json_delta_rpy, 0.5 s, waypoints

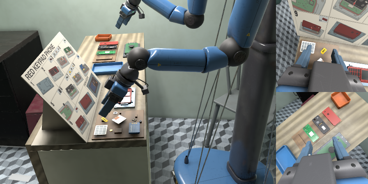R 424 -525 170, 43 -38 -82, -67 -74 -1, 62. L 598 161 75, 58 -12 -80, -22 -98 -1, 61. Base. Camera 608 967 592, -14 -85 -50, -98 20 -6

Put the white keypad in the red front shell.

{"right": {"position": {"x": -0.2, "y": 0.2, "z": 0.2}}, "left": {"position": {"x": 29.4, "y": 47.6, "z": -20.4}, "rotation": {"roll": -0.9, "pitch": 0.0, "yaw": 0.4}, "grip": 0.67}, "base": {"forward": 0.0, "left": 0.3, "turn_left": 0.0}}
